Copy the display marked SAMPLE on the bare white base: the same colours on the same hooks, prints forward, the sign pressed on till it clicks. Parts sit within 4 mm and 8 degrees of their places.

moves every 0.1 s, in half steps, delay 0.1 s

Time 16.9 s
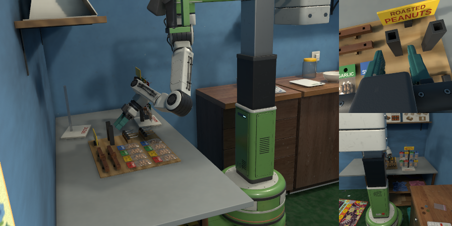C517 R420645655429566475467501595042e503599595

R487520494
R495508498
hold
hold
R491508495502502499500
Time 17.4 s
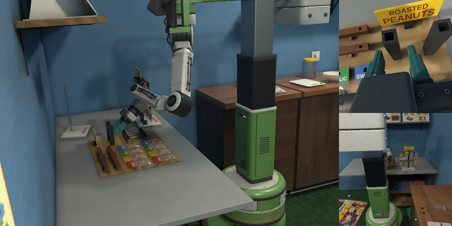C517 R418649654428564474466501594042e503601597

R480516489501504497500
R475520486
R476520488
R479518491500502500500
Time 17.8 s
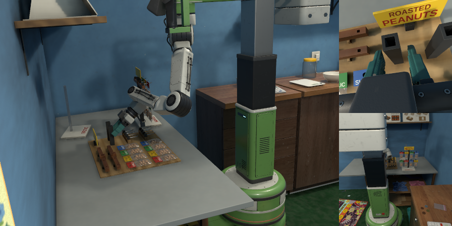C517 R415652652428565475468501595042e502600597

R482516492
R490510496
hold
hold
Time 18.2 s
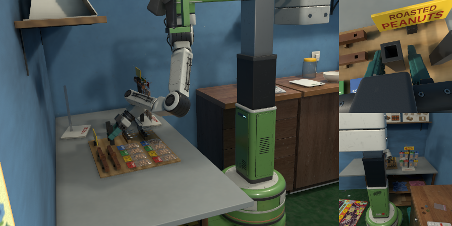C517 R411655651428565476469501595042e501601597

R500498500500500500472
hold
hold
R501500502
hold
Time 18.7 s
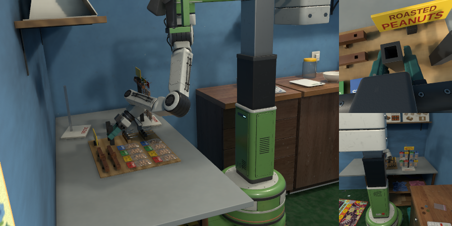C517 R411655651428565476469501595026e501601597

hold
R500496500
R500478500
R498456501
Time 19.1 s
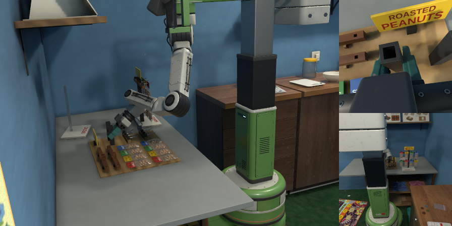C517 R411654651428565476469501595025e501601597

R491438506500502500500
R483424511500504500500
R474410515500506500500
R467402520498506501500e456492503
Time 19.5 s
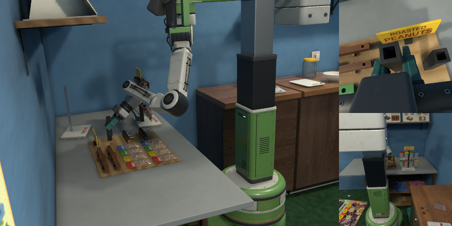C517 R408640652428566477471501596025e499599596

R460400525499510503500e445490507
R455402527501512502500e438488508
R447406528500516500500
R441410530500518500500
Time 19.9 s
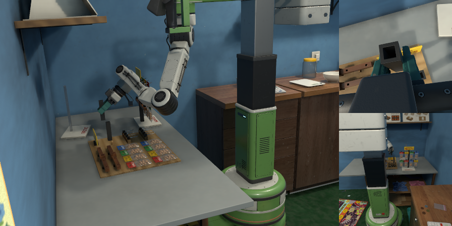C517 R400619658426566483478501598025e488597597

R435414532500522500500
R430420535500526500500e420452500
R424426537500530500500e421442497
R421432540500530500500e425440502
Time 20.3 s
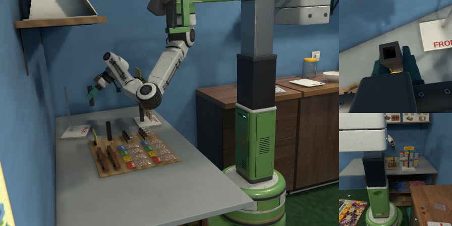C517 R385602665425566496495501600025e471590598

R419436545502526499500
R420442552502522499500
R423450561500516500500
R426458567e422452553
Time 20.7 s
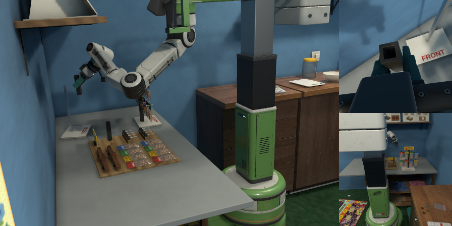C517 R368588675427567509513501599025e454578602

R429466574499498503500e423456566
R431474580500492504500e426460579
R435482584501484504500e432466592
R439486585501480504500e437466601
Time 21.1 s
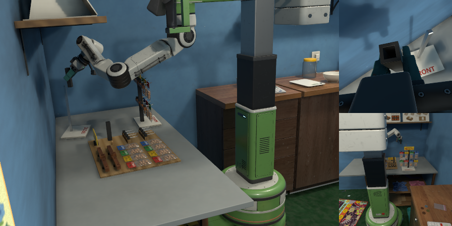C517 R353581692426566508511501599025e438568615

R445488583500478504500
R452492573498480505500
R467504552499486503500
R481518527499492503500
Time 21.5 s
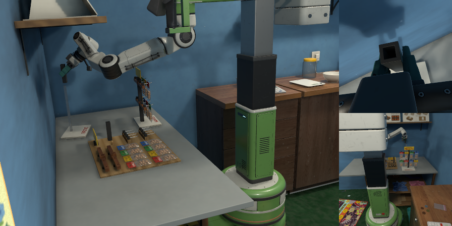C517 R342579709424565497497501600025e426561637

R490516508
hold
hold
hold
hold
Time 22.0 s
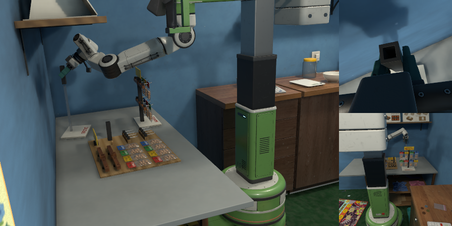C517 R340581711423564495495501600025e425561642

R499506498500496500500
R497510499500492500500
R497512499497492499500
R500514500
R500514500500498500500
